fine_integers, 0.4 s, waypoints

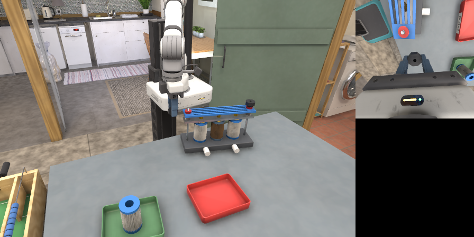R 541 -262 191, 0 0 -100, 98 -21 0, 34. Camera 1187 -577 583, -76 40 -51, 46 89 0
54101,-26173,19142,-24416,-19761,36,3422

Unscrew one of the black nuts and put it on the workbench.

54243,-28599,15069,-30485,-7479,96,0
